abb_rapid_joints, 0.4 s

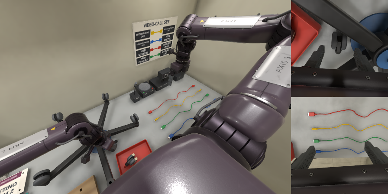R joints 2 121 -9 100 -78 29 101, 374 -516 309, 0 0 -100, 0 -100 0, 110. L joints 82 20 -102 106 -70 -14 109, 385 -2 86, 6 -12 -99, 90 43 0, 65. Torso joints 774. Base. Camera 114 -52 685, 52 -43 -74, -63 -77 0
T_ROB_R: MoveAbsJ [2.3,120.6,-8.8,100.5,-78.0,29.0,100.6], vmax, fine, tool0;
T_ROB_R: g_MoveTo 110.0;
T_ROB_L: MoveAbsJ [81.7,20.4,-102.0,106.1,-70.3,-14.4,108.8], vmax, fine, tool0;
T_ROB_L: g_MoveTo 65.2;
Set_torso [774.2];
Set_base [0.0,0.0,0.0];

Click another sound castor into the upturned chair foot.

T_ROB_L: MoveAbsJ [76.2,18.2,-105.3,99.5,-64.3,-18.2,103.3], vmax, fine, tool0;
Set_base [-0.1,0.2,0.0];
